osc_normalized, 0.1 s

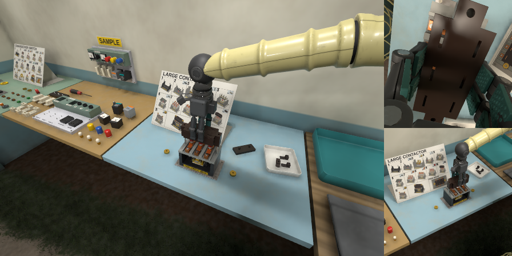R 629 142 180, 0 0 -100, 99 -13 0, 60. Base. Camera 134 25 579, 76 23 -60, 29 -96 0

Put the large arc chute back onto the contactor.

[0.004, 0.005, -0.019, 0.000, 0.000, 0.000, 0.07, 0.000, 0.000, 0.000]
